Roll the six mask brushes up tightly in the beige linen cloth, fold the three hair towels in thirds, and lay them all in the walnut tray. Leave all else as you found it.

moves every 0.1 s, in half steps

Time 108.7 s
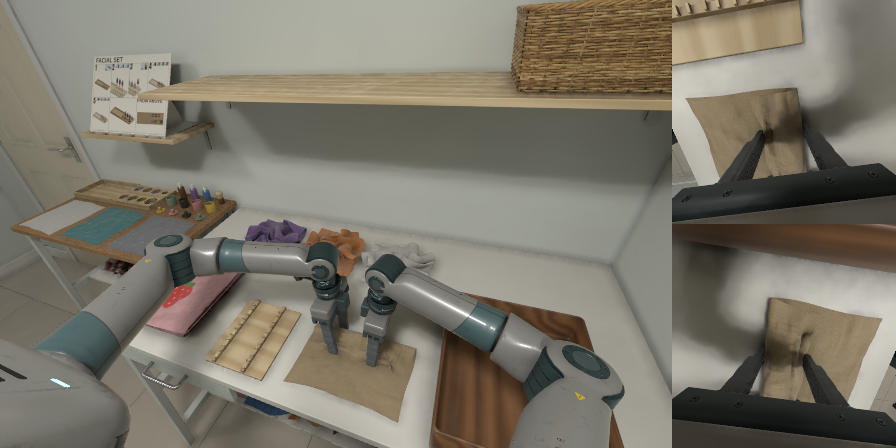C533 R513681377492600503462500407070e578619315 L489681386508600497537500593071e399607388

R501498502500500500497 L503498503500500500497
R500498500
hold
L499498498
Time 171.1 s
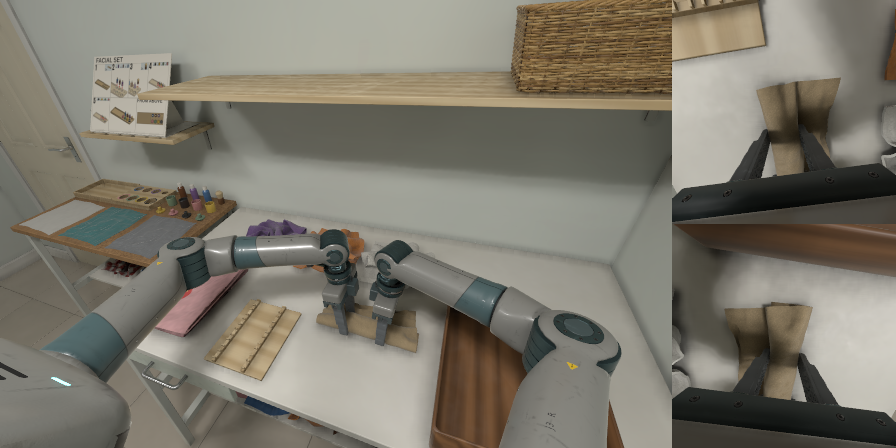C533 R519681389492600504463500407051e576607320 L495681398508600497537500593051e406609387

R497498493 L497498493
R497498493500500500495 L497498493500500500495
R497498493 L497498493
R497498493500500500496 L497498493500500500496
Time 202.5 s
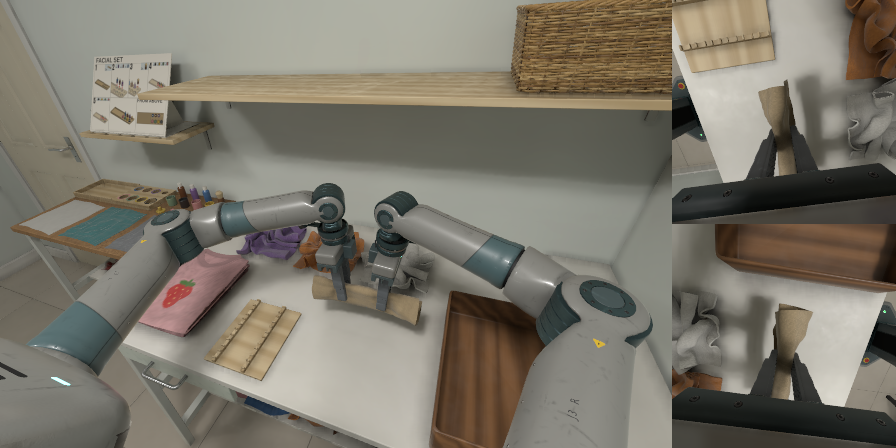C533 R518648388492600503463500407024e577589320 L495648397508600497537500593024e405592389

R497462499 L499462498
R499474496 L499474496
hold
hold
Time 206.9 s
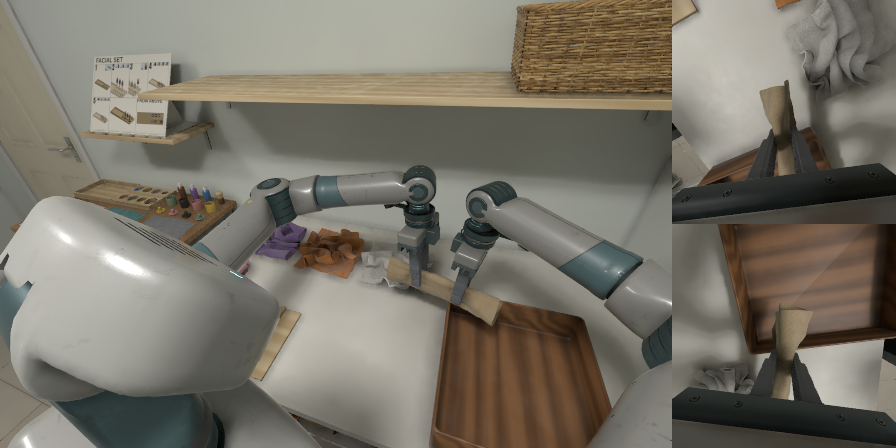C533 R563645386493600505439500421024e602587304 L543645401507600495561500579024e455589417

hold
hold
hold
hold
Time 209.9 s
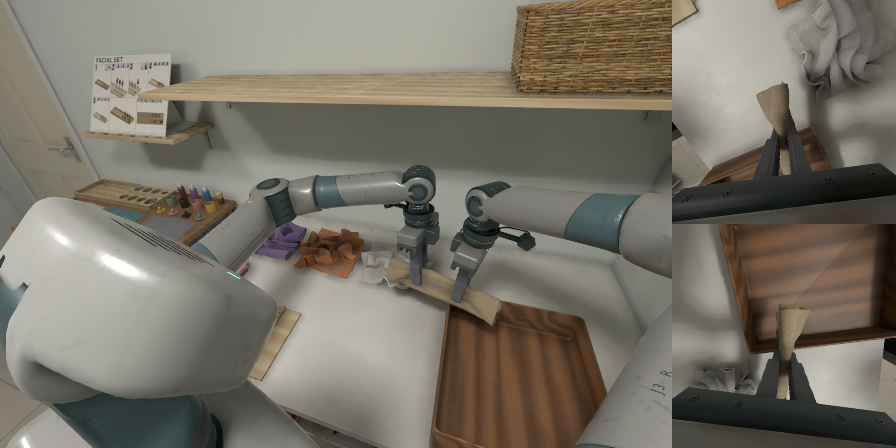C533 R563645386493600505439500421015e594554304 L543645401507600495561500579014e455589416

R507498490 L507498490
R517498482500496500500 L516498481500496500500
R526498475500494500500 L522498473502494499500
R537498470500492500500 L533498463502490499500
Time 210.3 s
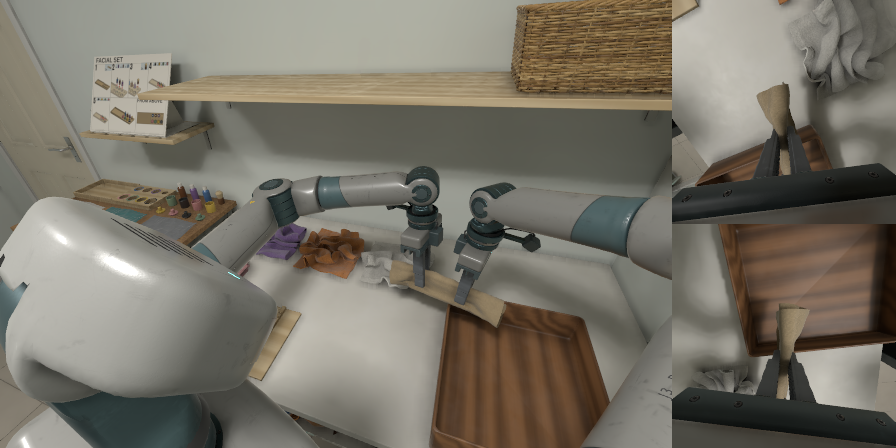C533 R565645384493600505440500420015e595555302 L545645399507600495560500580014e457589415

R545498464500490500500e527508465 L539498456502490499500
R553498458500488500500e529508458 L547498450500488500500
R557498453500488500500e531508455 L551498445500488500500
R560498450500486500500e533514451 L555498439500486500500
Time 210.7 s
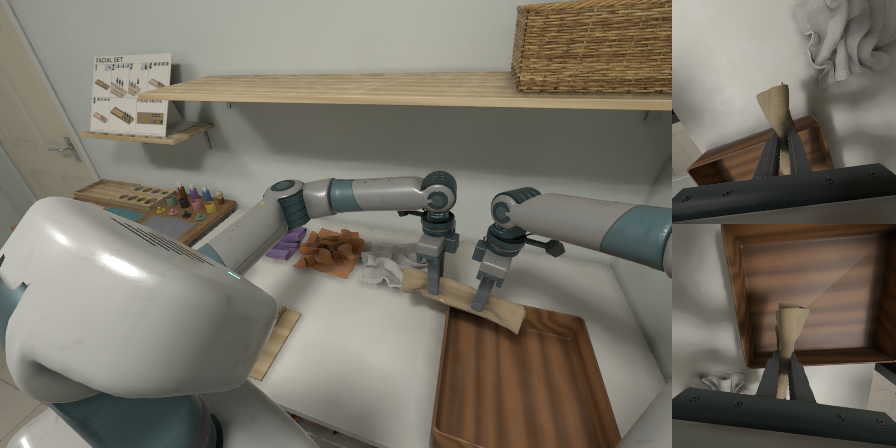C533 R574645378492600505446500416015e600555294 L552645391507600495555500584014e465589412

R563500448500486500500e533516448 L556500438500486500500
R565500447500486500500e532516446 L558502437499486498500
R565502447500486500500e529516448 L559502436500486497500
R563502448499486498500 L558504437500486497500
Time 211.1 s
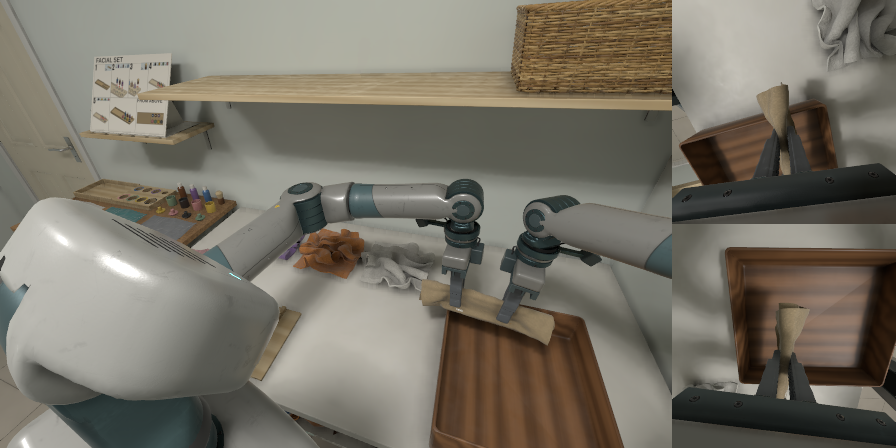C533 R584645369492600504452500412015e606557285 L562645381507600496548500588014e476588406

R560504450499486498500 L556504441502486499500
R555506454499488498500 L551506445499486498500
R551506457500488500500 L547506450499488498500
R544506465500490500500 L539506456499488498500
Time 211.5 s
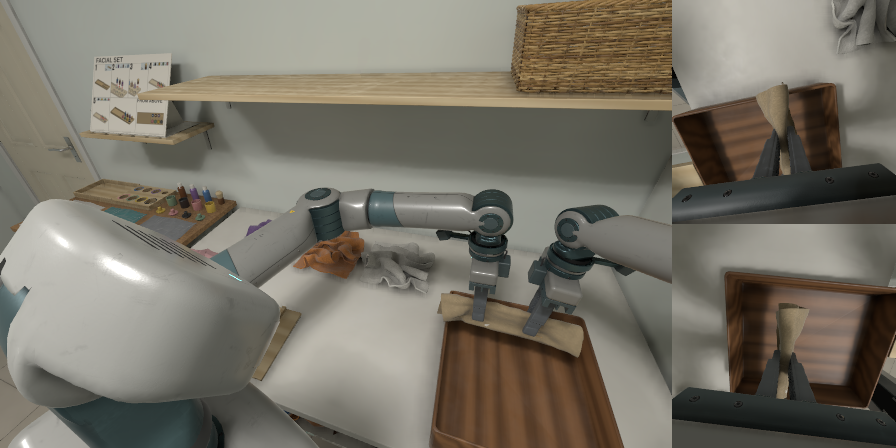C533 R594647361492600504459500409015e610560276 L572646372508600496541500591014e485589399

R537504470500492500500e512512473 L533504463
R525504476499494498500 L524504472502492499500
R517502482499496498500 L516502481
hold
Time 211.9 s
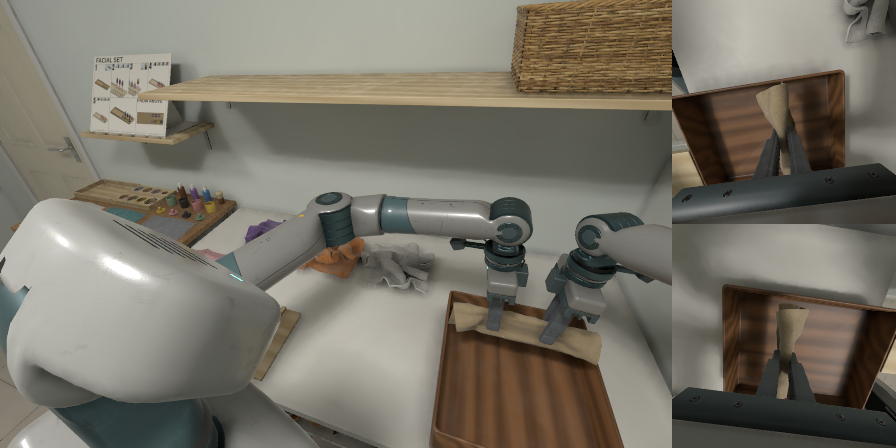C533 R600648357492600503463500407015e612561272 L577648366508600497537500593014e490589394

R502498496500498500500
L499498498
hold
hold
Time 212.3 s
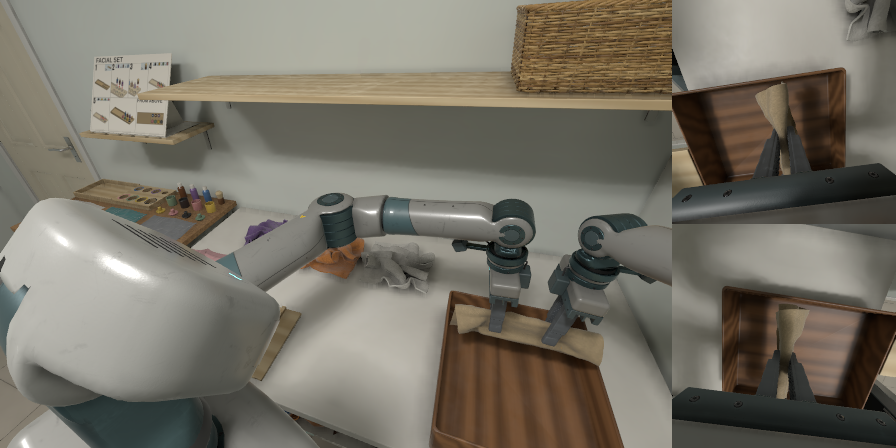C533 R601648357492600503463500407015e612561271 L577648366508600497537500593014e491589394

hold
hold
hold
hold
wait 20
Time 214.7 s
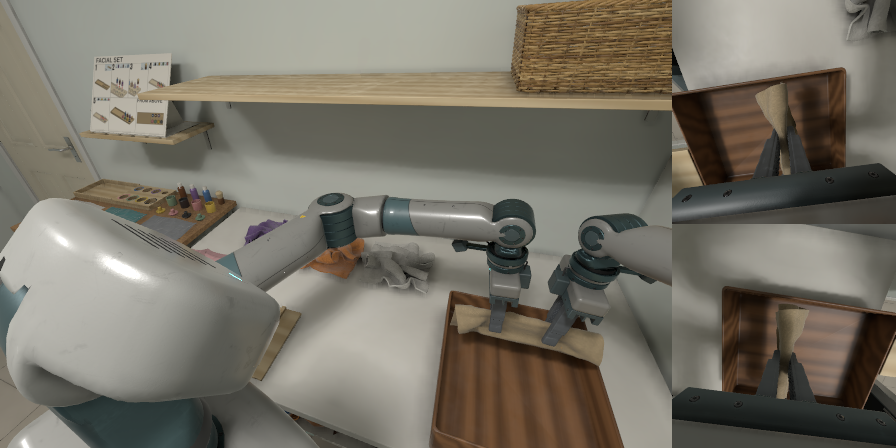C533 R601648357492600503463500407015e612561271 L577648366508600497537500593014e491589394

hold
R496506498 L496506498
R496514495 L498514497
R498522494 L498522494e505510496
R498526494 L498526494
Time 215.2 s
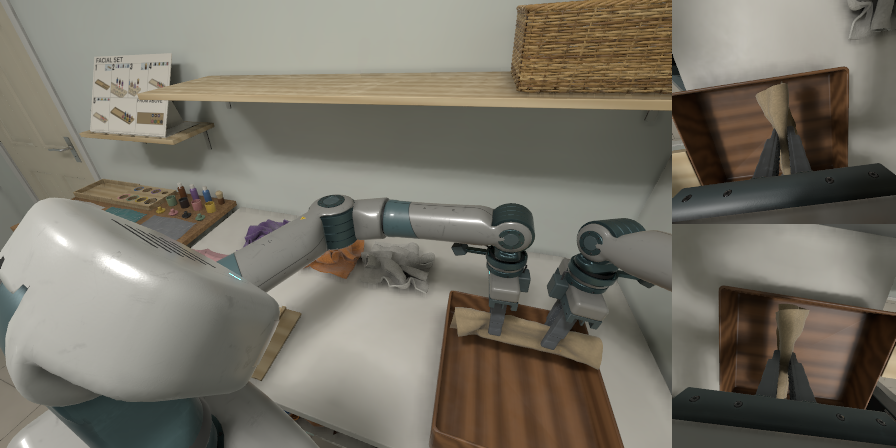C533 R601650356492600503463500407015e612562271 L577650365508600497537500593014e491591394

R498530494 L498530494
R499532496 L499534496
R498536497 L499536498
R499538498 L499538498
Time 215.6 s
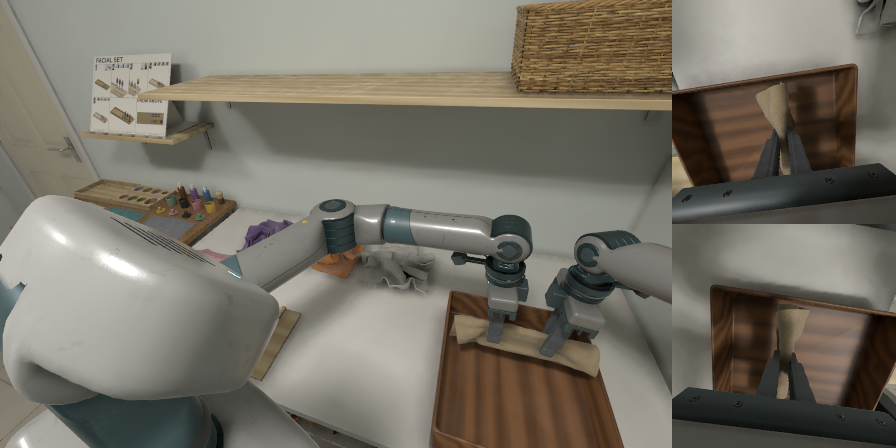C533 R601656355492600503463500407015e613565271 L578656365508600497537500593014e491593394

R498542501e500522517 L498542501498500501500
R500546503498500501500 L500546503
R499546506497500502500 L499546506496500501500
R500544507496500501500 L500544507496500501500
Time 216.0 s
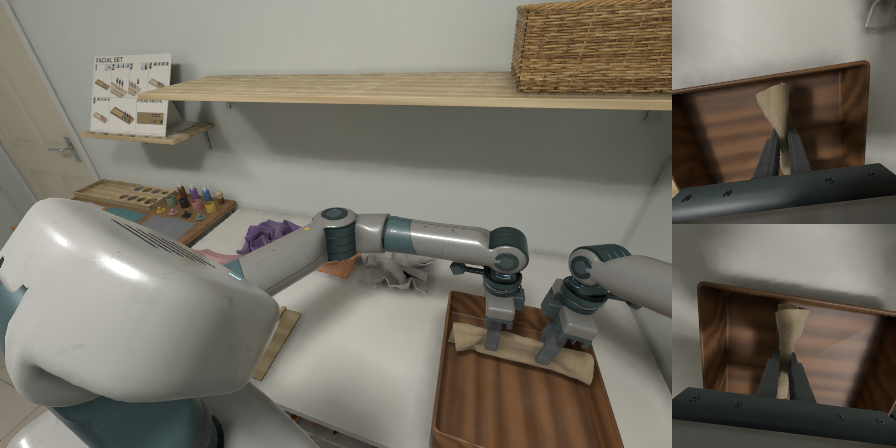C533 R601663356491600502463499407015e613569274 L578663365507600496537501593014e491598393

R500536510494500502500 L500538510494500502500
R502530513494500502500 L502530513494498502500
R504522519492500503500 L504524519493500500500
R508518524492500503500 L508518524491500502500
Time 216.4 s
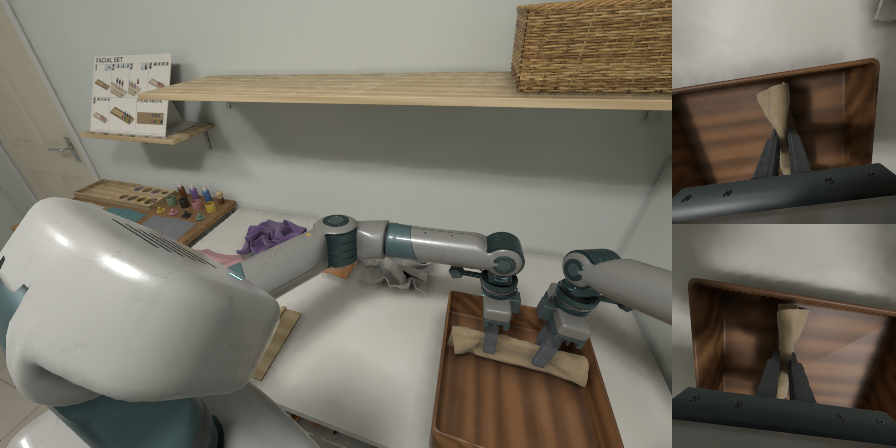C533 R602669358490599499463495407015e613573279 L579669367506600492536505593014e491603393

R509514528490500503500 L509514528490500503500
R510510530490500503500 L510510530491500504500
R509506528490500503500 L509508528491500504500
R508502527492500503500e479518556 L508504527492500503500
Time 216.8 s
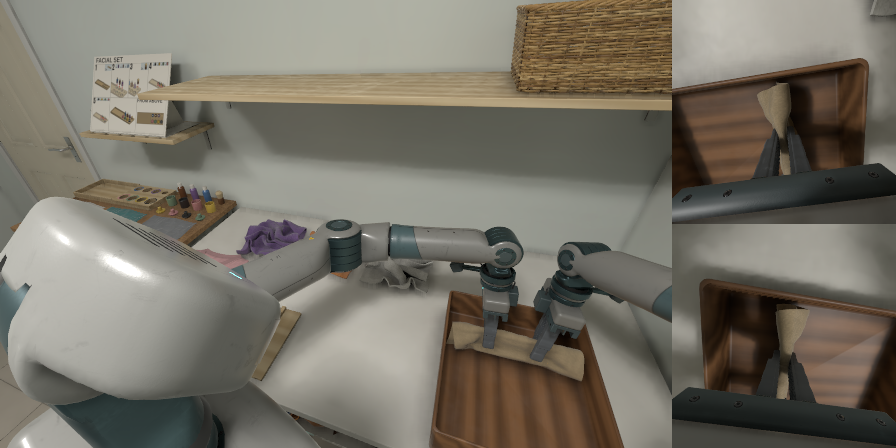C533 R604672363488599493464489408015e610576287 L581671372504599487537511592014e493605391

R506502525492500503500e478518551 L506502525491500502500
R505500524494500502500e479514548 L505500524494498502500
R506500521494500502500 L506500521494500502500
R504498519494500502500 L504500519494500502500
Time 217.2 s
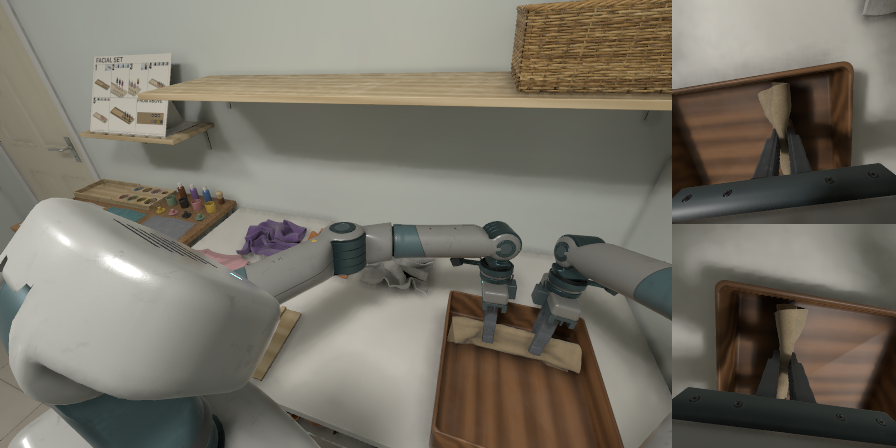C533 R606672368486598488464484408015e607578294 L582672377502598482536516592014e495605389

R505498516494500502500 L505500516494500502500
R504498515494500502500 L504498515
R502498513 L502498513496500501500
R501498512496500501500 L501496512
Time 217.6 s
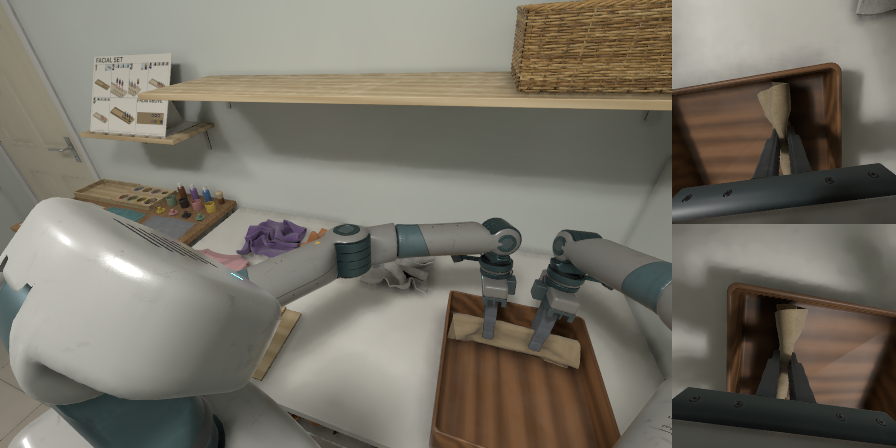C533 R607672370484598485464480409015e604580299 L583672379501598479536520591014e497605386

hold
hold
L497498500500500500500
hold
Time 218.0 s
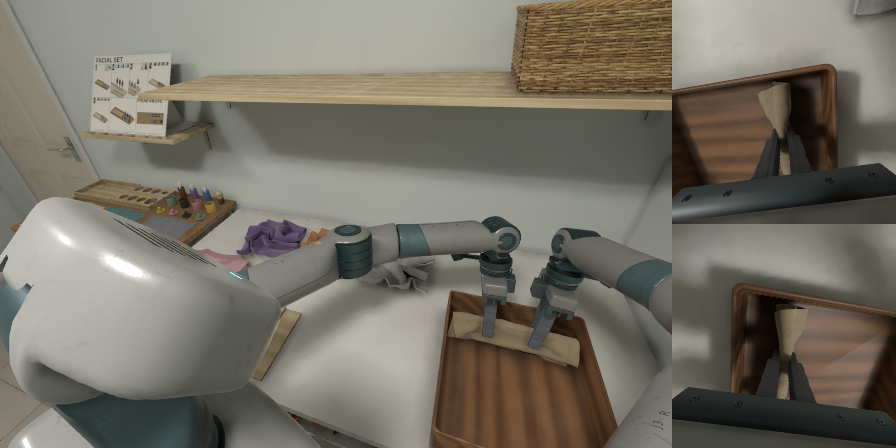C533 R607673371484597484464479409015e603581301 L584672380501598478536520591014e498605385

hold
hold
R498498504 L500500503
R500500507 L500500507
R503502510 L500502510
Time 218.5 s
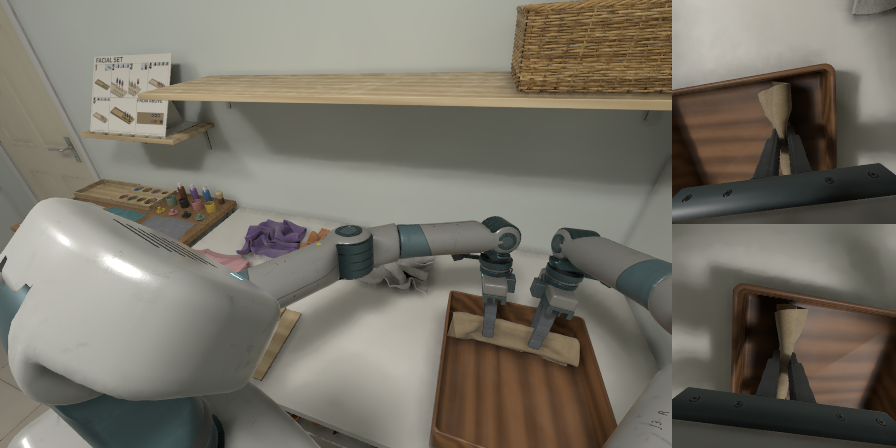C533 R607673371484597484464479409015e603581301 L584673381501598478536521591014e498605385

R501504512500500500510 L501504512500500500510
R501502512500500500505 L500502510500500500506
R502500509500500500504 L502500509500500500503
L499498506
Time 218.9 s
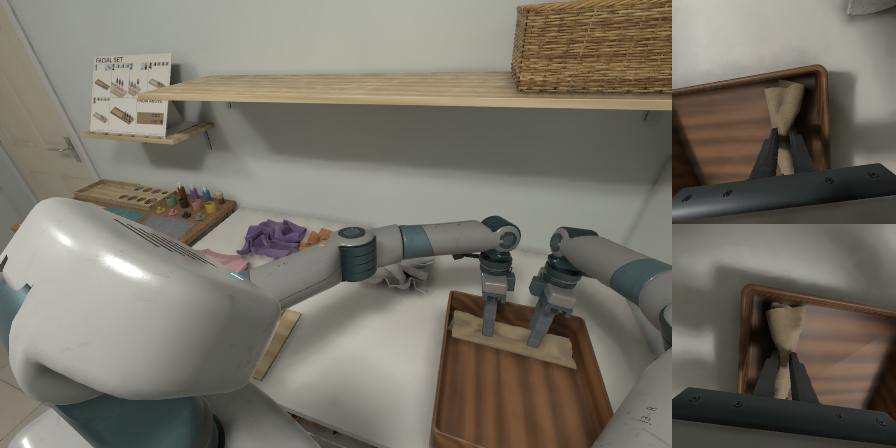C533 R608674373484597484464479409024e602583304 L585674382500597478536521591021e500605383

R500496503500500500510 L499496506500500500512
R498496504
R498496504502500499506 L497496502500500500507
R498498504 L497498502
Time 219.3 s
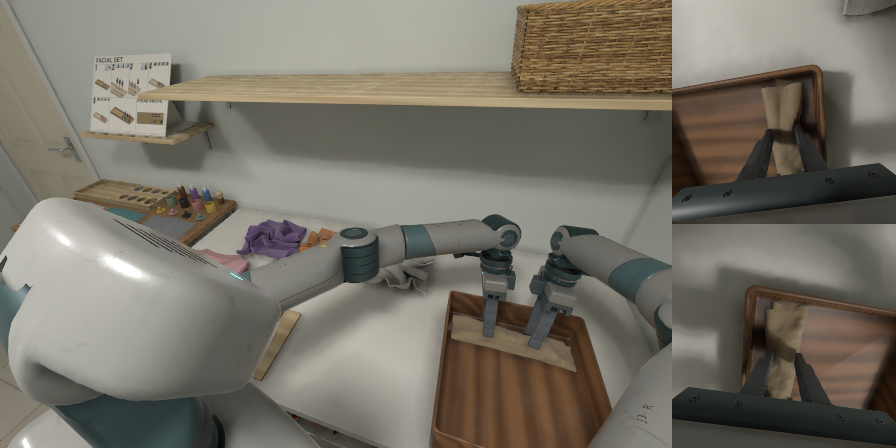C533 R608673374484597484464479409040e601583305 L585673383500597477536521591040e501605382

R500498503500500500506 L497498502500500500506
R500496503 L497496502
L497496502
R497496502
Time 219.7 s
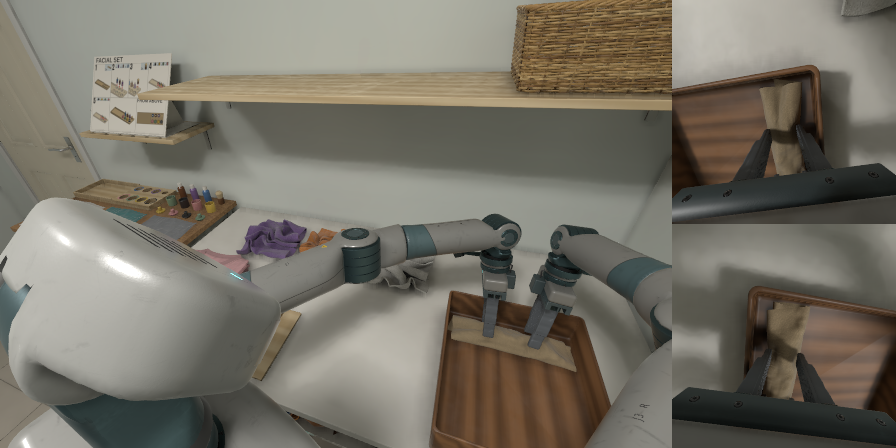C533 R609673375484597484464479409046e601584305 L586673384500597477536521591046e502604381

L496498501
hold
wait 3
L493498498
hold
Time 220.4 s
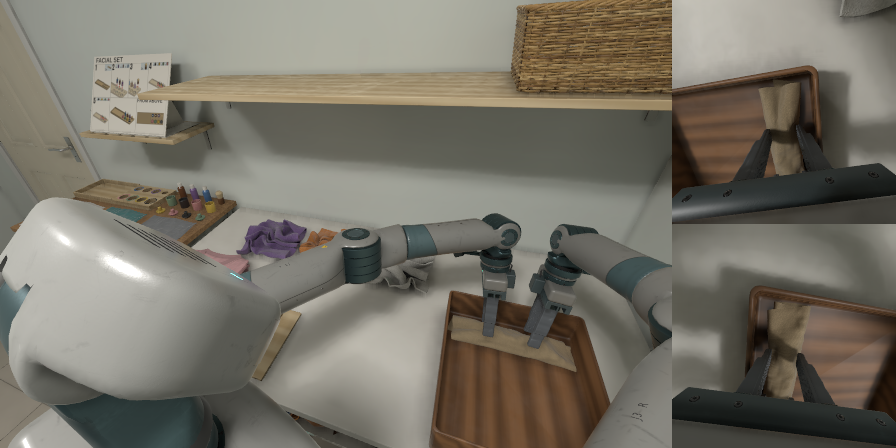C533 R609673375484597484464479409046e601584306 L586673384500597477536521591046e502604381

L492496499
hold
hold
hold
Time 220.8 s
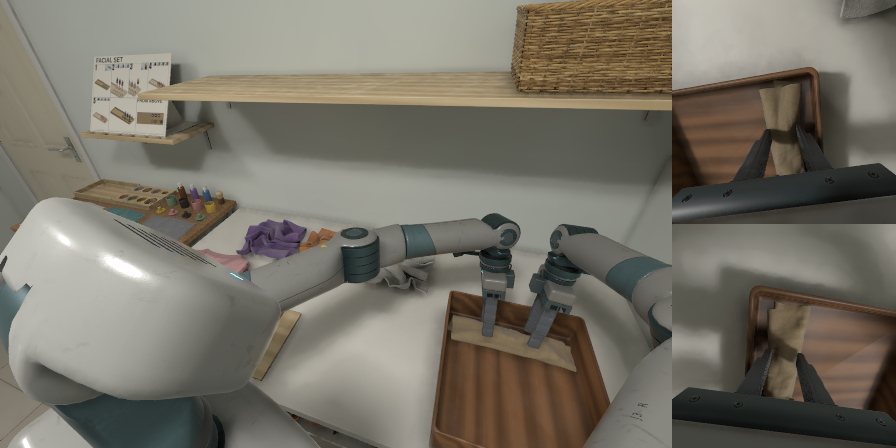C533 R609673375484597484464479409046e601584306 L585673384500597477536521591046e501604381

L496498498
R498496497502500499500 L496496498502500499500
R498482497503500498500 L495482496503500498500
R496468495506500495500 L494468495506500495500e486480521
R494458492509500496500 L491458492511500494500e483474528
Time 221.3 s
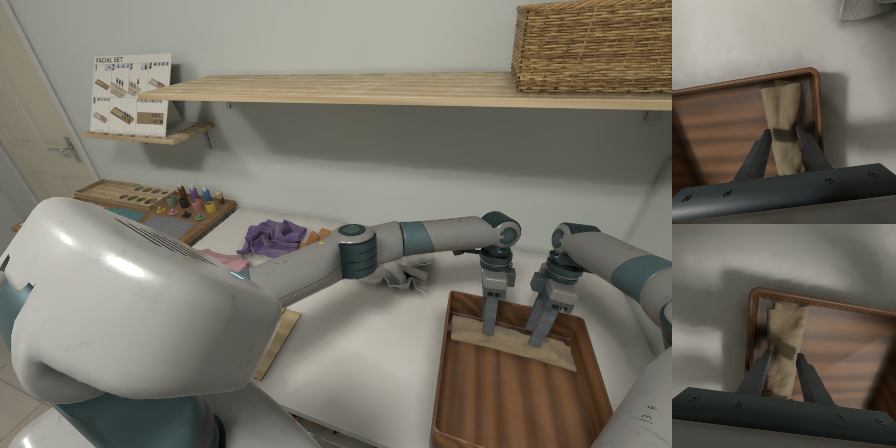C533 R609671375485598486464481409046e602582304 L585671384501598480536518591046e500603383

R490458487514500495500 L489460486514500495497
R488468474515500494500e528466444 L486468475514500495500
R484478462515500494497e530462433 L483478463515500494500
R479486448517500492500 L476486448517500492500
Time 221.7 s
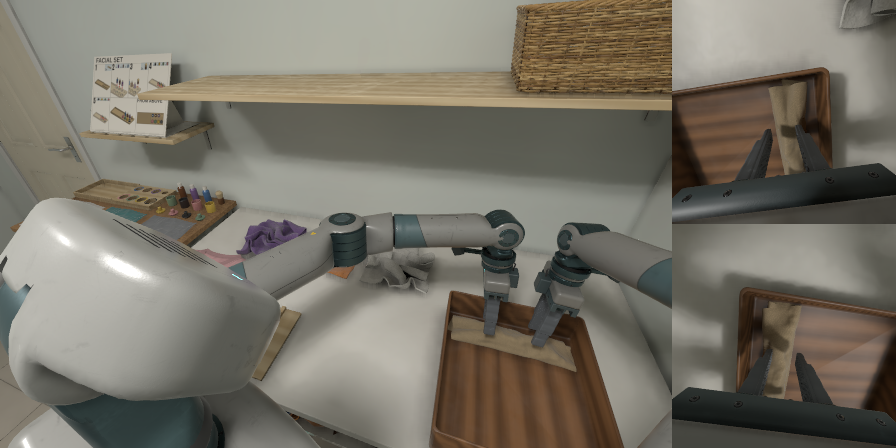C533 R607666371489599494463491407043e606575294 L583666380505599488537509593043e495599389

R473490440518500494500 L472490439518500491500
R471498437520500493500 L471498434518500491500
R472506439522500493500 L475506439518500491500
R476522448520500493500 L479522448520500493500
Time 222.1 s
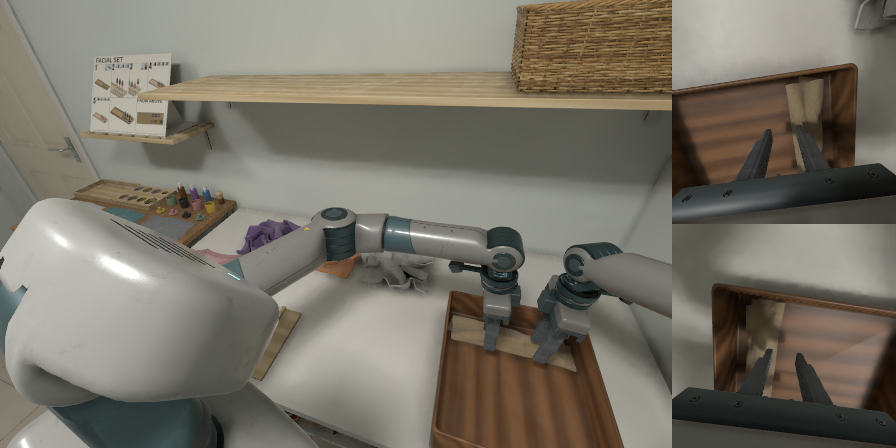C533 R603666361494600506463503407043e612571278 L579666370510600500537497593043e491598394

R482534459518500494497e519506441 L480534460518500494497
R486540475512500496497 L486542475512500496500
R492542486 L490544487
R494542495 L495542496
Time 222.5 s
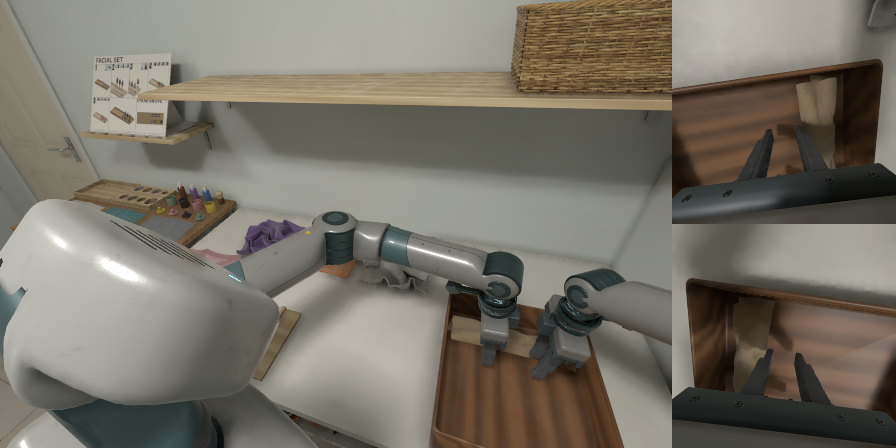C533 R601673357496599513463511408040e615572270 L578673366512599507536489593040e491601394

R496538498 L497538500
R497526500 L497526500
hold
hold
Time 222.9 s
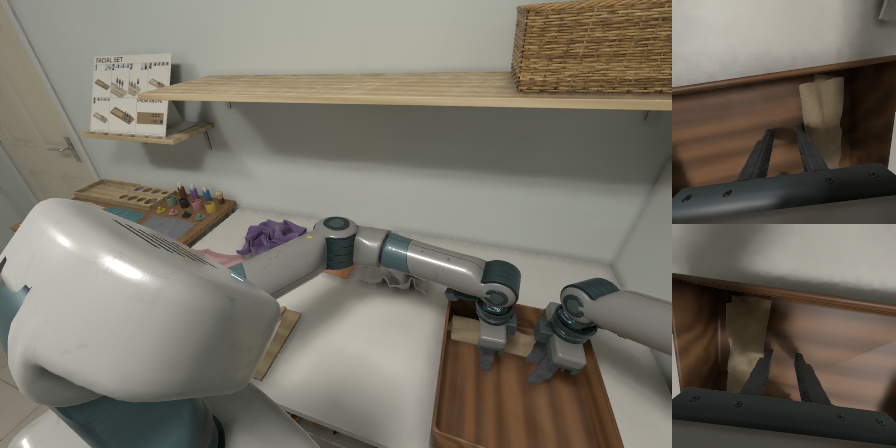C533 R601677356496599513463510408040e615575271 L578677366512599507537490593040e491604393

hold
L497498500
hold
hold
hold
L500498500
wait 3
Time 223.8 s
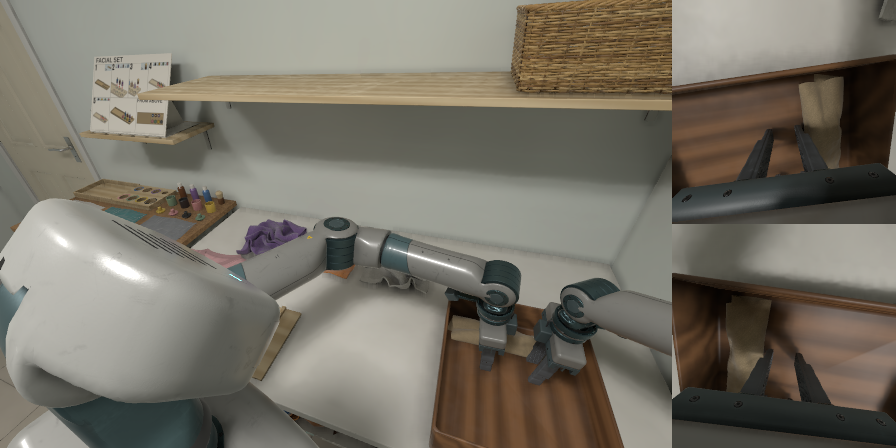C533 R601677356496599513463510408040e615575271 L578677366512599506536490593040e491604393

R500500503492500503500 L500500503492500503500
R501502504485500506500 L499502506485500506500
R500502510482500506500 L502502509482500506500
R500502513486498505500 L502502513485500504500
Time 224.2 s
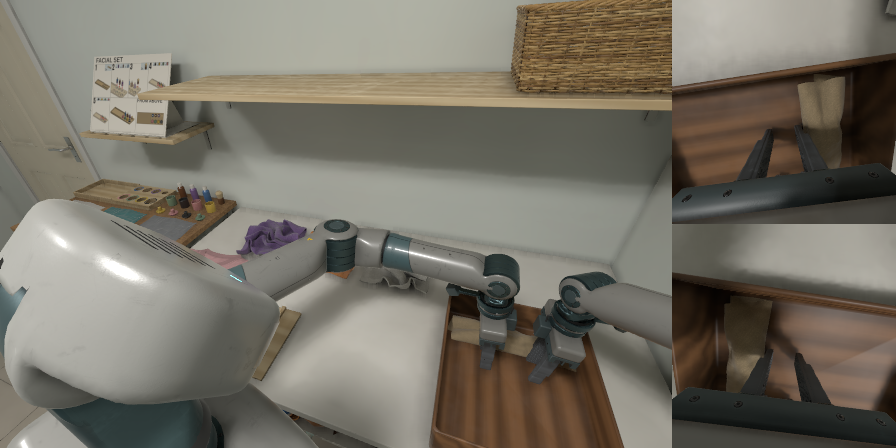C533 R602678357493600505463502407040e614576275 L578678367509600499537498593040e491606393

R501500514 L504500515
R504498515 L504498515
R506496515 L504496515500500500500
R506498518 L505498516
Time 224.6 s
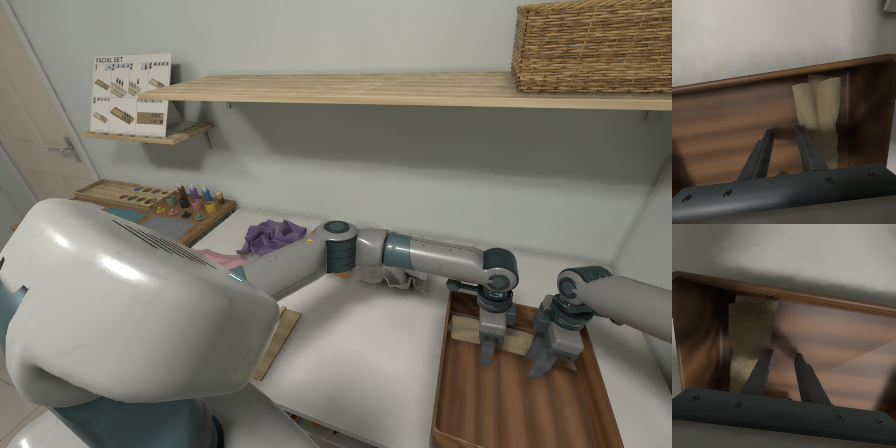C533 R603678360492600504464500407040e613577279 L579678369508600497537500593040e491607393

R506498521 L506498521
R506498521 L506498521
R506498521 L507498522
R506498521e490504527 L506498521
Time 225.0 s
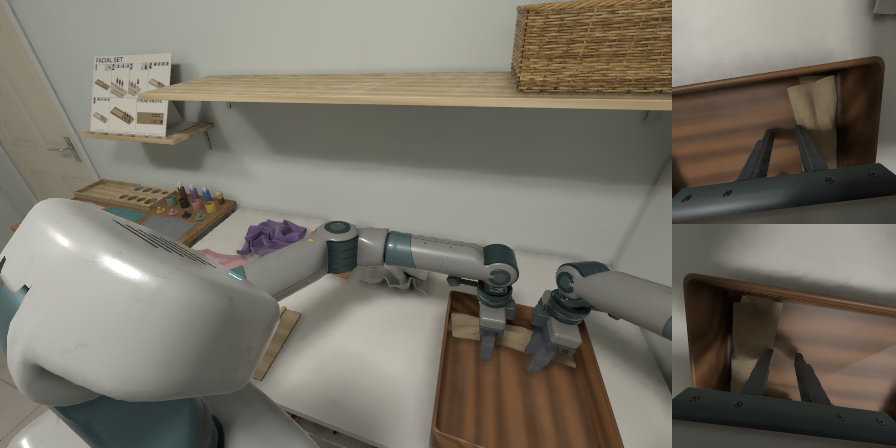C533 R604678363492600504464500407039e612578282 L581678373508600497537500593040e491607392

R506498521 L506498521e510494493
R506496518 L505498516
R504496512 L502496513
L499498506
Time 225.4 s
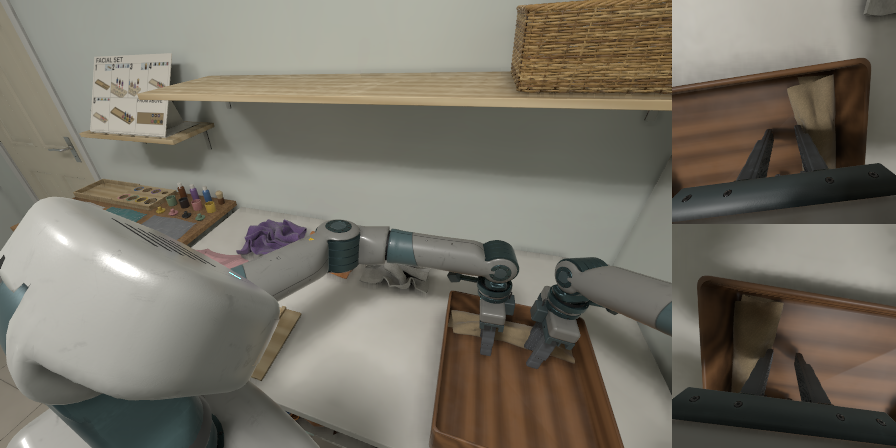C533 R605678366492600504464500407039e611578285 L582678376508600497537500593040e492605392

hold
hold
R492486493500504500500 L492484493500502500500
R490474487502506499500 L489470486502504499500
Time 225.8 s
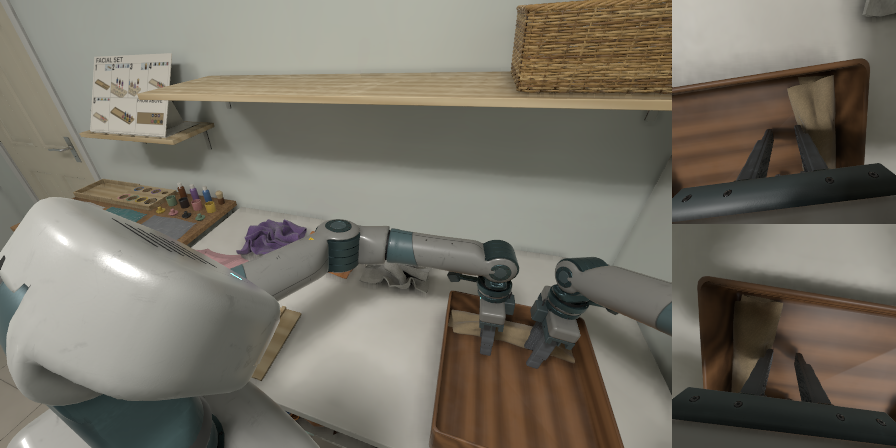C533 R605678366492600504463500407040e611578285 L582677375508600497537500593040e492605392

R488456484502508499500 L485450484502508499500
R487446482503510498500 L482436489503510498500
R484436489503512498500 L476426498503512498500
R482428493503512498500 L470420507503512498500
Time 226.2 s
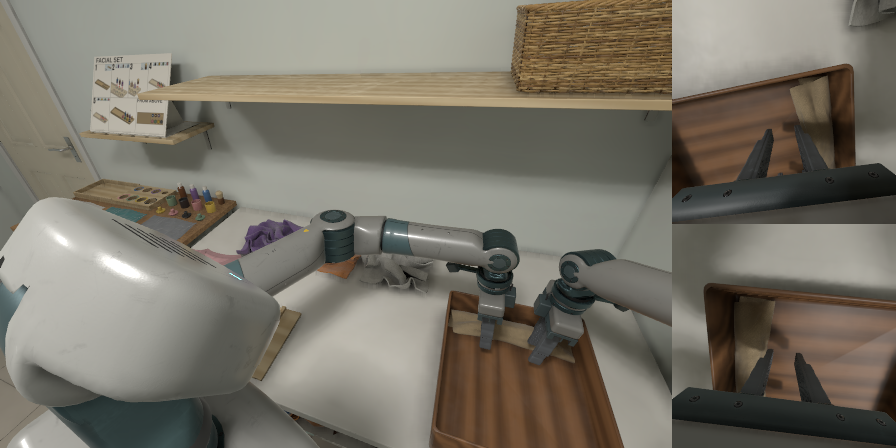C533 R604670364493600506458502409040e612573280 L579669374509600498541498591040e490600394

R478424497503512498500e495456486 L464418515503514498500
R473422498503514498500e492452489 L459418518504514499500
R468422497503514498500e490452490 L450422523504514499500
R463424497503514498500e490456493 L443426527504514499500
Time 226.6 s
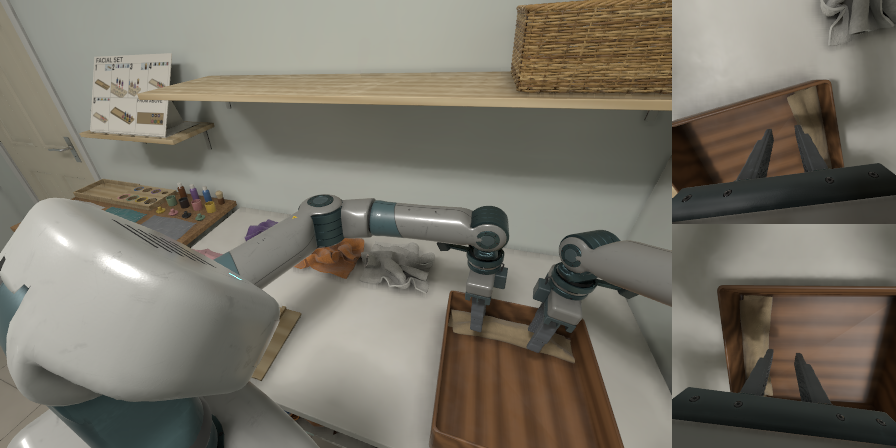C533 R599657363495600509451505413040e611565277 L572655377510599500549495587040e484593400

R458430497503514498500e490458493 L437434529503514498500
R453436497503512498500e488460497 L434442532503512498500
R450444497502512499500 L433454530502512499500e445470536
R449452498502510499500 L437462529503512500500e447478532
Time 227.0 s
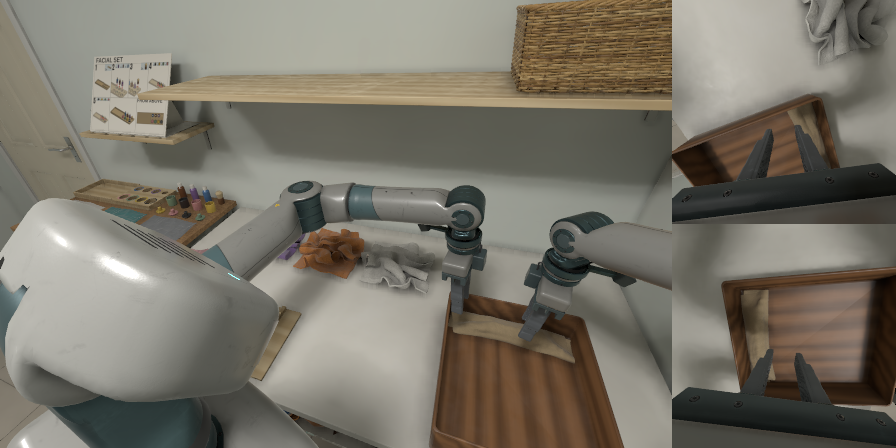C533 R592647363497599511445507417040e609557275 L562645382512599501555492583040e474587407

R452462496503510500500 L442470526502510499500e452486529
R458470497503508500500 L451478521502508499500e458494524
R470482497502506499500 L465486516502506499500e468494517
L480492507e488498507
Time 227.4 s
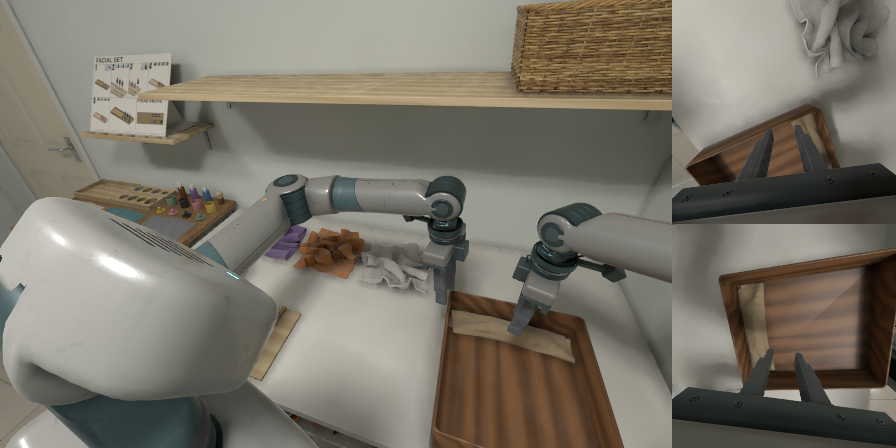C533 R586642363498599512441509420040e608553275 L555642386513599502559491580040e466585411

hold
hold
hold
hold
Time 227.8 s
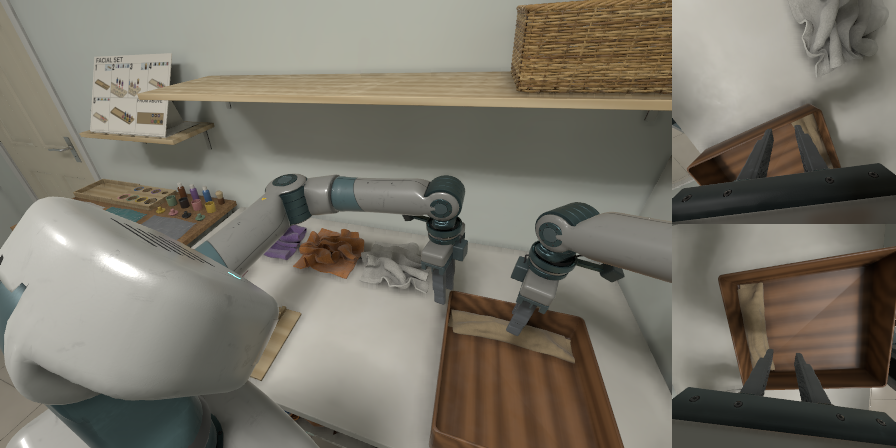C533 R586642363499599512441509420040e607552275 L554642386512599502560491580040e466585411

R496498498 B500500504
B500500517
B500500536
R496498501500500500500 B500500553
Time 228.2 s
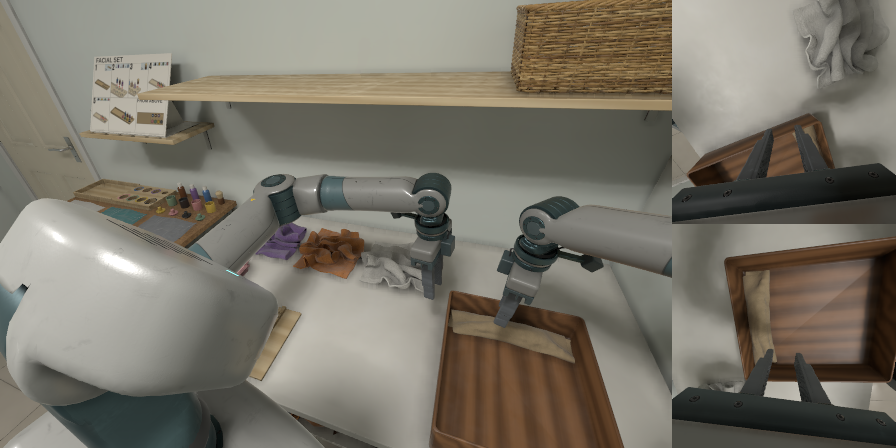C533 R579642371497599512446509416040e607552282 L546642392512599503554491584040e459585412

B500500562
B500500564
B500500559
B500500547
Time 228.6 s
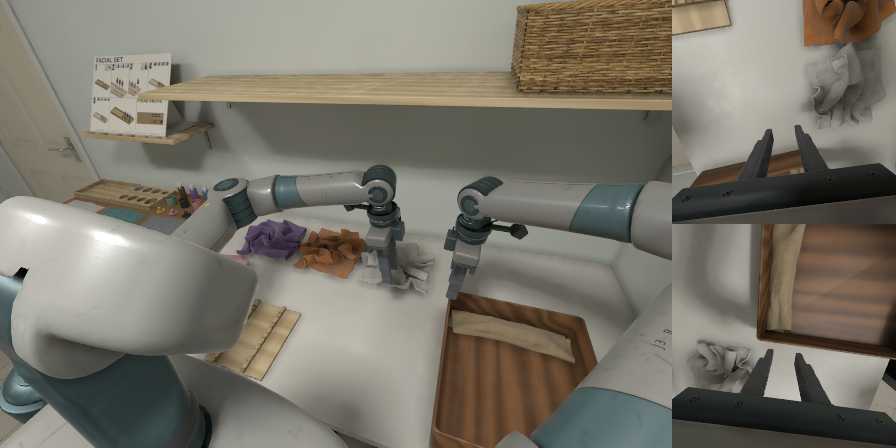C533 R559642391495599511462509408040e602552309 L523642407512599504539491592040e433585410

B500500529
hold
hold
hold
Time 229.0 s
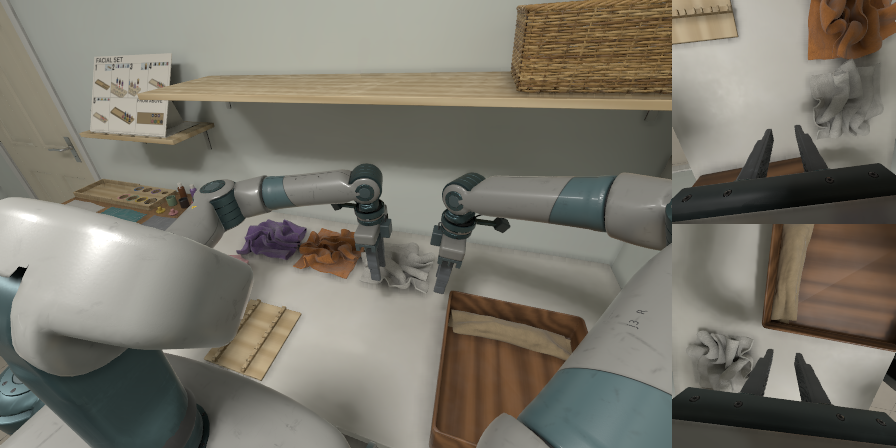C533 R555642395495599511465509407040e600552316 L518642408512599505536491593040e426585409

hold
hold
R493498515 L491500516
R489500532497500499500 L489502532499500503500
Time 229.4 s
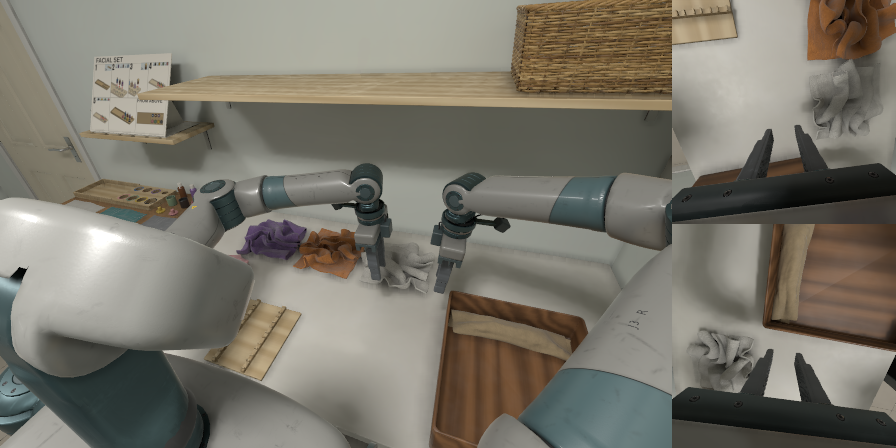C533 R554642396495599511465509407040e600552316 L518642410511599505536491593040e426585409

R488504552 L483506551
R486510563495502498500 L483512562498500505497
R489516573495502498500 L480520572
R491524576495502498497e446526576 L482526575498500505500
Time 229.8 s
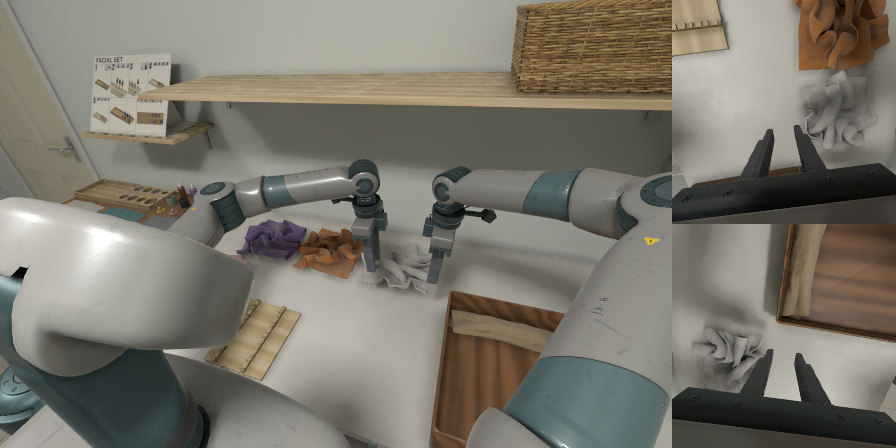C533 R553644406496600508464506407038e594555326 L516645420509600503536494593037e425586409

R494532579497500497500 L482536577500502504500
R496542581496500495500 L484546577498502507500
R500552577496502495500 L487556573
R503560570496502495500 L488562569498500507500
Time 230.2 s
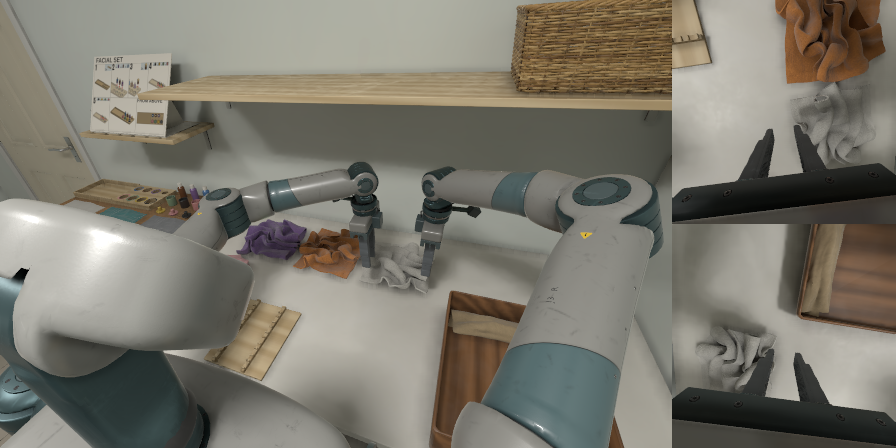C533 R553652420498600504464503407037e585561338 L513652433505600502537496593037e427590409

R506566560497502497500 L489566560
R504570550497500497497e453564556 L491570550500500504497e533532492
R503572537497500497497e458562548 L493570539500500504500
R503570525497500497500e463558542 L496570529500500504500
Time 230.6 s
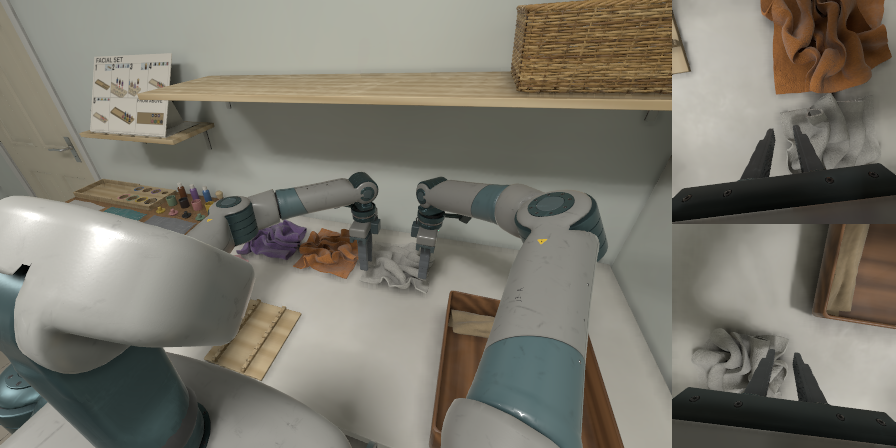C533 R553663428499600502463501407034e578571347 L512664441502600500537499593034e431595408

R501564515497502497500e471554530 L496564517500500504500
R501554508e477544524 L497554510
R501536502 L497534503501500502500
L499516498
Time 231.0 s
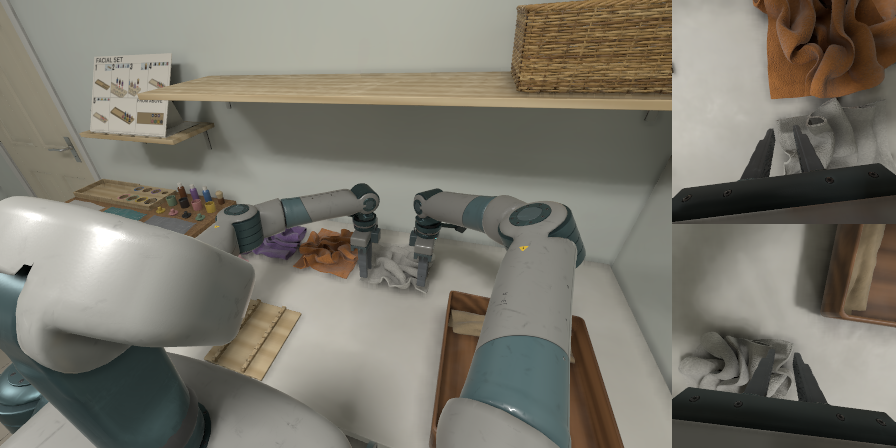C533 R554672430500600500463500407034e574577350 L512673443500600500537500593034e434600407

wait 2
L499498498
hold
R497502499 L497502499
R497508497 L497508499
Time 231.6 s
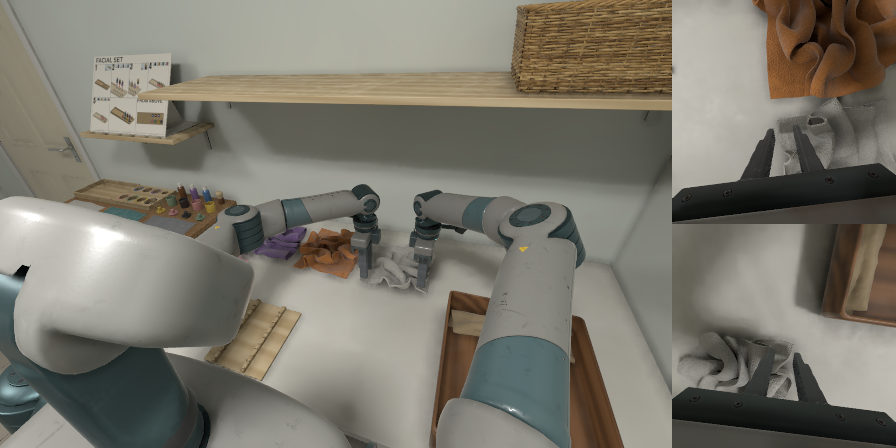C533 R554673430500600500463500407034e574578351 L512673443500600500537500593034e434601407

R496518495 L497516497
R498526494 L499524496
R498530494 L499528496
R497532493 L499530496
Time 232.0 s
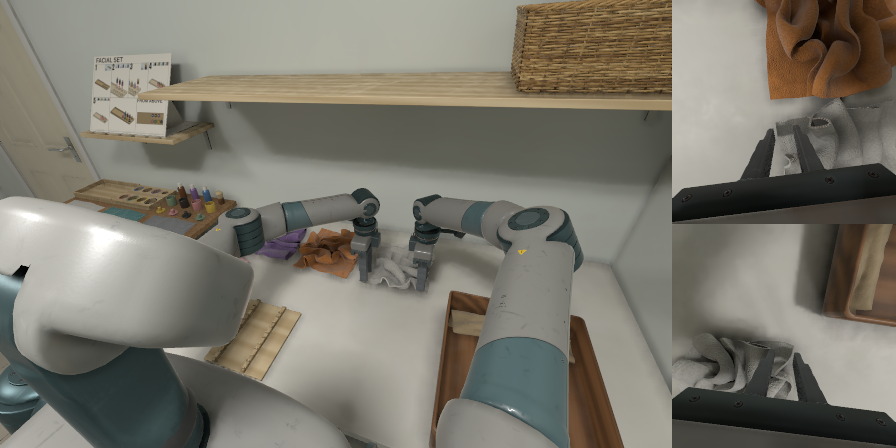C533 R554677429500600500463500407034e575580351 L512677443500600500537500593034e434603407

R497530493 L499528496
R497528493 L499524496
R499520496 L499518496
hold
